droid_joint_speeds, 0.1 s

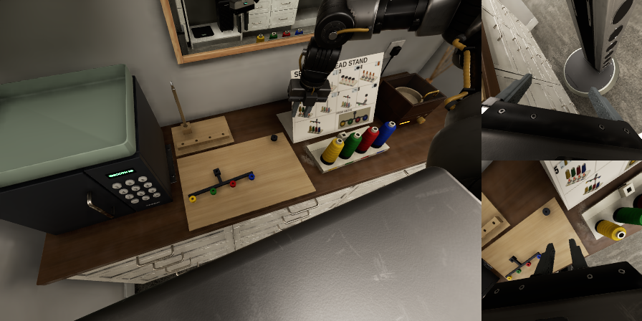R joints 108 52 -119 106 -72 2 -13, 505 -398 1139, 7 -3 -100, -40 -91 0, 29. L joints -32 39 -7 125 -72 -20 134, 123 201 910, -9 -66 -75, -57 65 -51, 110. Torso joints 938. Base. Head -22 57. Camera 114 -27 1620, 50 -20 -84, -37 -93 0

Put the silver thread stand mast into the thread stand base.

[-0.04, -0.48, 0.15, -0.10, 0.02, -0.21, 0.22, 0.74, 0.00, -0.01, -0.01, 0.02, 0.00, -0.03, 0.02, 0.00, -0.001, 0.000, 0.000, 0.00, 0.00, 0.00]
